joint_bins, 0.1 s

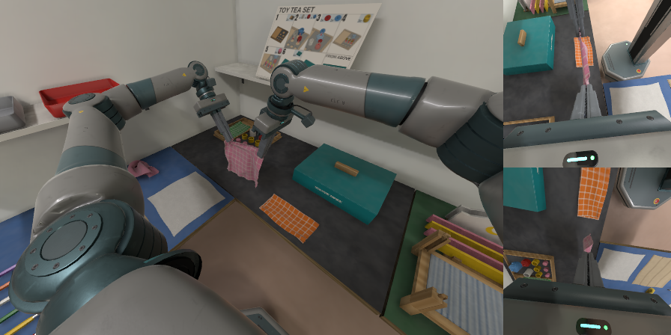R joints 104 -15 -90 74 -77 74 4, 511 315 1018, 2 27 -96, -100 8 0, 2. L joints 97 77 -90 85 -53 94 -83, 525 487 1004, -5 -59 -81, -100 8 0, 2. Torso joints 645. Base. Head 38 42. Camera 121 56 1376, 58 45 -67, 62 -79 0

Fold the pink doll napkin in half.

128 128 128 128 128 128 128 0 128 128 128 128 128 128 128 0 128 128 128 128 128 128
